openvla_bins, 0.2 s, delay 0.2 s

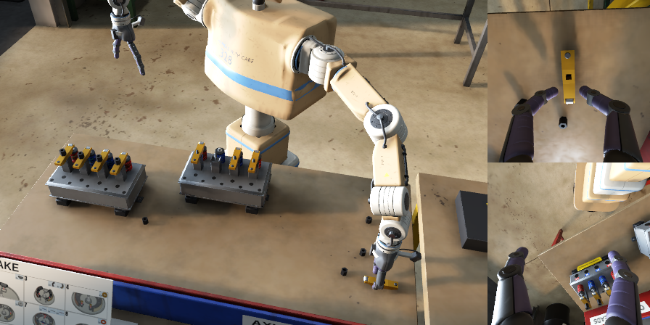R -387 -337 1593, -1 73 68, 71 48 -51, 126, tips 0 -74 146, 0 74 147. L 364 316 1295, -1 73 69, -20 67 -71, 34, tips 0 25 146, 0 -25 147. Base. Camera 1142, 1 -73 -68

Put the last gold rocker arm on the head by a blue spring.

128 128 128 128 128 128 255 128 128 128 128 128 128 128 129 129 128 128 128 69 128 128 128 128 128 128 128 128 128
